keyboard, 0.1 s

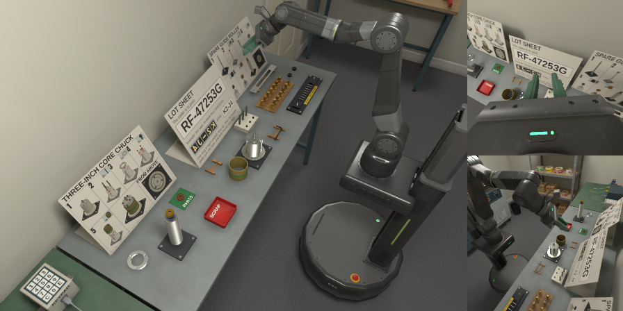R 51 836 1272, -70 71 1, 2 0 100, 26. Base. Camera 1293, 0 76 65, 100 0 0

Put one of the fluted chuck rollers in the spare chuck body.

> a1 f2 s1
